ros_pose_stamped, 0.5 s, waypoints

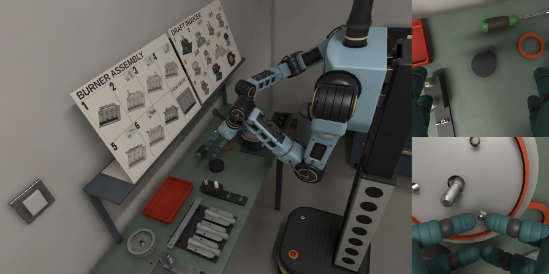R 436 -39 83, 6 -4 -100, 55 83 0, 6, tips 19 -11 109, 19 11 109, -19 8 108, -19 -8 108. L 447 186 185, 48 -12 -87, -25 -97 0, 112, tips 19 66 131, 19 -66 131, -19 -66 131, -19 66 132. Base. Camera 49 920 876, 42 -66 -62, -89 -44 -13
right_pose: {position: {x: 0.4356, y: -0.0388, z: 0.0835}, orientation: {x: 0.288, y: 0.957, z: -0.012, w: 0.037}}
right_gripper: {position: 0.0062}
right_thumb: {thumb_x: 0.0186, thumb_y: -0.0112, thumb_z: 0.1090}
right_index: {index_x: 0.0186, index_y: 0.0112, index_z: 0.1087}
right_middle: {middle_x: -0.0186, middle_y: 0.0078, middle_z: 0.1078}
right_ring: {ring_x: -0.0186, ring_y: -0.0084, ring_z: 0.1077}
left_pose: {position: {x: 0.4475, y: 0.1856, z: 0.1846}, orientation: {x: 0.959, y: -0.120, z: 0.256, w: 0.033}}
left_gripper: {position: 0.1117}
left_thumb: {thumb_x: 0.0185, thumb_y: 0.0664, thumb_z: 0.1314}
left_index: {index_x: 0.0186, index_y: -0.0660, index_z: 0.1312}
left_middle: {middle_x: -0.0186, middle_y: -0.0658, middle_z: 0.1311}
left_ring: {ring_x: -0.0186, ring_y: 0.0659, ring_z: 0.1315}
base: {forward: 0.0000, left: 0.0000, turn_left: 0.000}

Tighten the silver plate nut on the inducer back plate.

right_pose: {position: {x: 0.4340, y: -0.0150, z: 0.0844}, orientation: {x: -0.347, y: 0.937, z: 0.012, w: 0.036}}
right_gripper: {position: 0.0077}
right_thumb: {thumb_x: 0.0186, thumb_y: -0.0117, thumb_z: 0.1090}
right_index: {index_x: 0.0186, index_y: 0.0122, index_z: 0.1090}
right_middle: {middle_x: -0.0186, middle_y: 0.0114, middle_z: 0.1088}
right_ring: {ring_x: -0.0186, ring_y: -0.0111, ring_z: 0.1086}
left_pose: {position: {x: 0.4471, y: 0.1858, z: 0.1847}, orientation: {x: 0.959, y: -0.120, z: 0.256, w: 0.032}}
left_thumb: {thumb_x: 0.0185, thumb_y: 0.0660, thumb_z: 0.1312}
left_index: {index_x: 0.0186, index_y: -0.0664, index_z: 0.1310}
left_middle: {middle_x: -0.0186, middle_y: -0.0658, middle_z: 0.1312}
left_ring: {ring_x: -0.0186, ring_y: 0.0656, ring_z: 0.1314}
